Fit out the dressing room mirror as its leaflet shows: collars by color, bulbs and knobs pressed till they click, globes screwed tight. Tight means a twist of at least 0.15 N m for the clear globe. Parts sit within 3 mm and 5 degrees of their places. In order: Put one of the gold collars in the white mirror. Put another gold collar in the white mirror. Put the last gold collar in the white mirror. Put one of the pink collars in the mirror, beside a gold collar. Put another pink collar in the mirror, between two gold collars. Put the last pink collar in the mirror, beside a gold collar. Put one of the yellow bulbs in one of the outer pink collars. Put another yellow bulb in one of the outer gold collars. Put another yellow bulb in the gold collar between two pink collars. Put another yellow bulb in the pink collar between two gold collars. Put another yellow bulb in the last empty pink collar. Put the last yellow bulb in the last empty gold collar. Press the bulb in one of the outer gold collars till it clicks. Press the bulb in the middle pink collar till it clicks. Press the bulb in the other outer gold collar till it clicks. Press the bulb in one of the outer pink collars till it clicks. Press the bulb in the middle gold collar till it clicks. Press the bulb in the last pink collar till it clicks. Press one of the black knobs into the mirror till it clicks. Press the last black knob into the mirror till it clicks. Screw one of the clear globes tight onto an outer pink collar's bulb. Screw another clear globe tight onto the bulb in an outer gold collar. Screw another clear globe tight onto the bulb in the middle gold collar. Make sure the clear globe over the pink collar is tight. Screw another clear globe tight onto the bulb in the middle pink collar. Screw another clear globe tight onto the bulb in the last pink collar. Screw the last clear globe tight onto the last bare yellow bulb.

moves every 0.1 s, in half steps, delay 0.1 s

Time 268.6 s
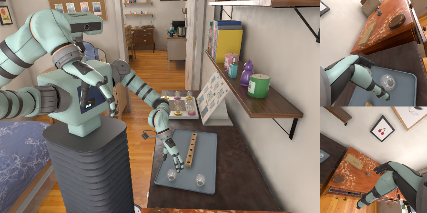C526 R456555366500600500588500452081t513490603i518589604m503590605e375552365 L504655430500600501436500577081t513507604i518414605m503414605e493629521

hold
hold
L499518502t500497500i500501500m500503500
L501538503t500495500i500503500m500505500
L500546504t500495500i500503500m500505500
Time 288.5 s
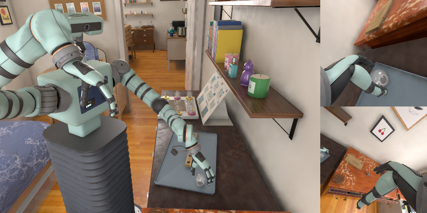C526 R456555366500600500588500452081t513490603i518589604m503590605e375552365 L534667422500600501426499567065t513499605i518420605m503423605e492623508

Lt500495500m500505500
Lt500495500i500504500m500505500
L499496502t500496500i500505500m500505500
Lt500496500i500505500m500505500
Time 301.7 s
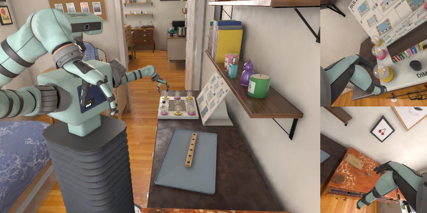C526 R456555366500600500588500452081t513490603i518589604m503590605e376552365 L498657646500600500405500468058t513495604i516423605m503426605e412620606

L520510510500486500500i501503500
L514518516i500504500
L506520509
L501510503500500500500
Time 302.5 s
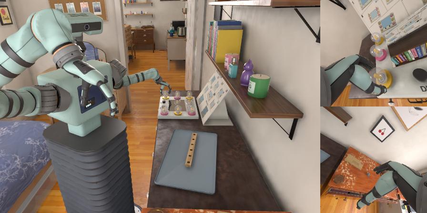C526 R456555366500600500588500452081t513490603i518589604m503590605e376552365 L503661646500600500409500459057t513495604i518426605m503426605e416623606

L500498500500502500500t500494500i500505500m500505500
Li500505500m500505500
L500496500500502500500t499495500i500505500m500505500
Lt499495500i500505500m500505500
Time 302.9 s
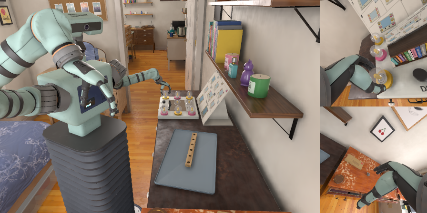C526 R456555366500600500588500452081t513490603i518589604m503590605e376552365 L503661646500600500409500460048t513491604i517430605m503430605e416623606

Li500505500m500505500
Lt500501500i500502500m500505500
Lt500495500i500503500m500502500
L497498501500502500500t501488499i500507499m500503499
L497498501500516500500t501482497i500510498m500504498
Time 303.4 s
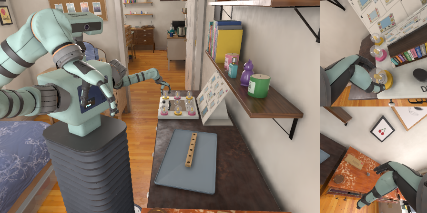C526 R456555366500600500588500452081t513490603i518589604m503590605e376552365 L503661646500600500408500460043t513490604i517434605m503434606e416623606

L498496499500530500500m500505498e507496504
L498496499500538500500t500483497i500512498m500507498
L498496499500540500500
L498496499500538500500
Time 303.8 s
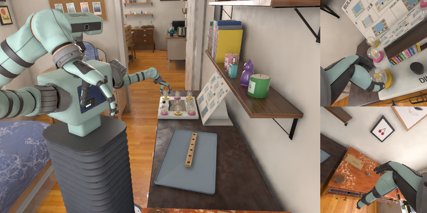C526 R456555366500600500588500452081t513490603i518589604m503590605e376552365 L503661646500600500402500479041t514487604i517434605m503434605e417622607

L498496499500538500500t497484497m501506499
L499496497500538500500
L498496496500540500500t494484497
L497496498500540500500
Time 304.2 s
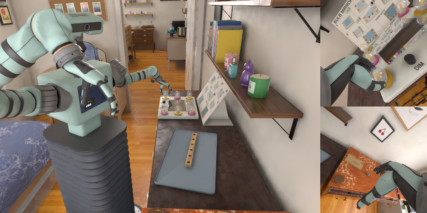C526 R456555366500600500588500452081t513490603i518589604m503590605e376552365 L503661647500600500400500507040t518487604i517434605m503435605e421620608

L497496501500538500500t491484497
L499496502500528500500
L499496502500518500500t488484497
L498496503500516500500
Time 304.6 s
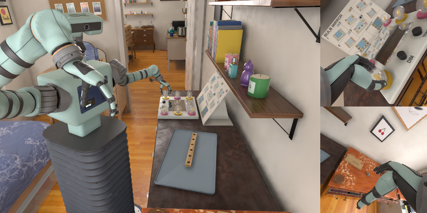C526 R456555366500600500588500452081t513490603i518589604m503590605e376552365 L503661646500600500405500532038t520486604i517435605m503436605e426618610

L498496503500516500500t486484496
L500498500500496500500
L500498500
hold
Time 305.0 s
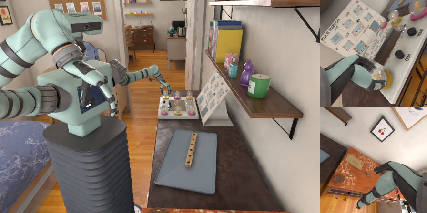C526 R456555366500600500588500452081t513490603i518589604m503590605e376552365 L503661646500600500408500539038t520486604i517435605m502436605e427618610

hold
hold
L500498500500500500500m502506499
hold
L499498502
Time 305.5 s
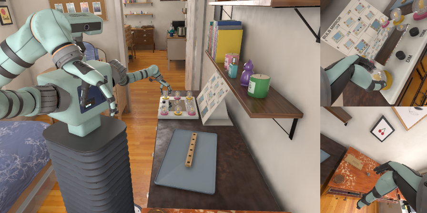C526 R456555366500600500588500452081t513490603i518589604m503590605e376552365 L503661646501600500406501534039t518487604i517436605m503436605e427618610

hold
Lt493487498i501508499m501505499
L499498502500498500500t496495500i500503500m501502500
L500498504500494500500t500501500i500499500m500499500
L498498503500494500500
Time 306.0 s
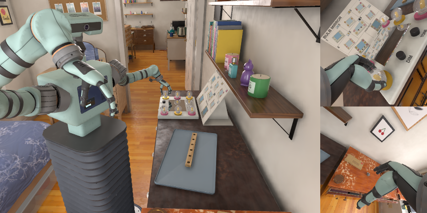C526 R456555366500600500588500452081t513490603i518589604m503590605e376552365 L503661646501600500406501533039t519487605i518436605m503435605e426618610

L499498502500494500500t499502500i500498500m500498500
Lt499502500i500498500m500497500
L497496501500496500500t498505500i499495500m500495500
L498494499t495511500i500490500m500490500
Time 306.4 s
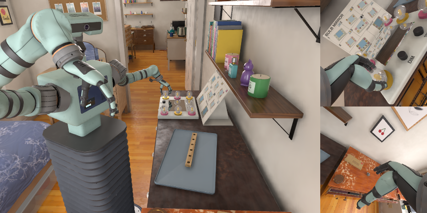C526 R456555366500600500588500452081t513490603i518589604m503590605e376552365 L503661646501600500404501529044t519489605i518433605m503433605e425619610

L498490499t495514500i500485500m500486500
L498474499t496516499i500484500m500483500
L498456499t498513498i500488499m500486499
L496428500t498508499i500493499
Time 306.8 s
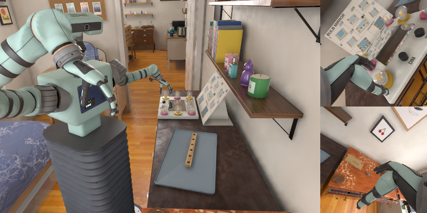C526 R456555366500600500588500452081t513490603i518589604m503590605e376552365 L503659646501600500404501528072t515503605i518418606m503419606e424617610

L488402500i500497499m500496500
L464394501t499501500
L434400503
L418412502e443474497
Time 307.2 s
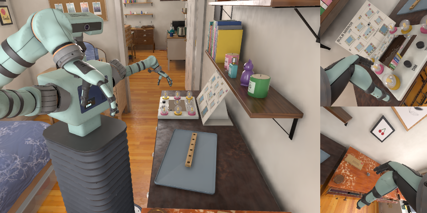C526 R456555366500600500588500452081t513490603i518589604m503590605e376552365 L499640646501600500404501528081t513511603i518412605m503410605e419607614

L417428504e459500490
L434450503e475508491
L458470502e488512492
L480484502e498504499
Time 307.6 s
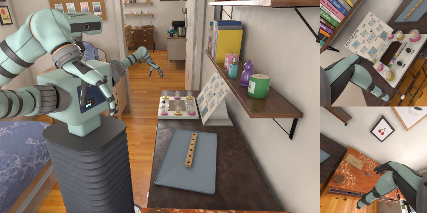C526 R456555366500600500588500452081t513490603i518589604m503590605e375552365 L484625647501600501404501528081t513511603i518413605m503410606e409605612

L493494500
hold
hold
hold
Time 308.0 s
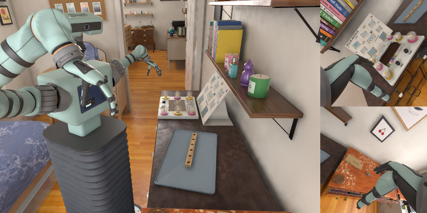C526 R456555366500600500588500452081t513490603i518589604m503590605e375552365 L480623647501600500404501528081t513510603i518413605m503410606e408605612

hold
hold
hold
hold
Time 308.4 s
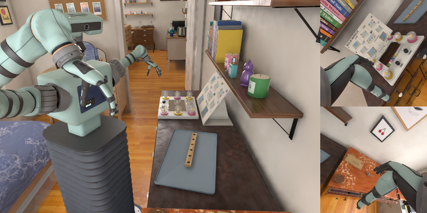C526 R456555366500600500588500452081t513490603i518589604m503590605e375552365 L480623647501600500404501528081t513510603i518413605m503410606e408605612

hold
hold
hold
hold
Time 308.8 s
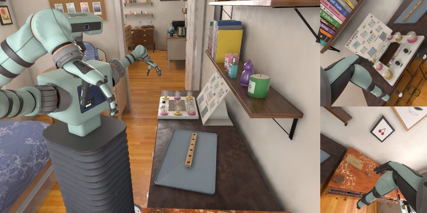C526 R456555366500600500588500452081t513490603i518589604m503590605e375552365 L480623647501600500404501528081t513510603i518413605m503410606e408605612

done
